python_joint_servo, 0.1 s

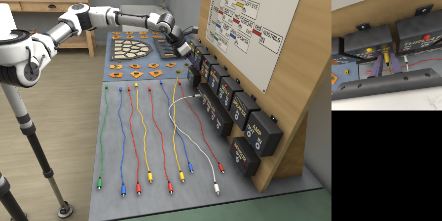R joints -66 104 90 93 -83 -54 -34, 896 174 180, 65 0 -76, 0 -100 0, 22. Torso joints 627. Base. Camera 574 -711 574, 18 79 -58, 98 -19 5
arm.servo_j([-1.152, 1.818, 1.570, 1.618, -1.450, -0.945, -0.586])
arm.gripper.move(0.022)
torso.move(0.627)
base.move(0.000, 0.000, 0.000)

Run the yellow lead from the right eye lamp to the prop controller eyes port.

arm.servo_j([-1.158, 1.821, 1.566, 1.626, -1.451, -0.947, -0.589])
